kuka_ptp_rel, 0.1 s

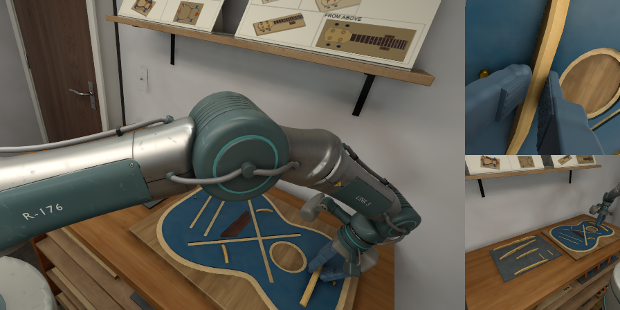R joints 43 66 53 14 73 -44, 573 -430 39, 1 29 -96, 7 95 29, 13. Torso joints 273. Base. Camera 88 -383 548, 79 39 -47, 51 -85 14

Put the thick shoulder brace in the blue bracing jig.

GRIP(18.9)
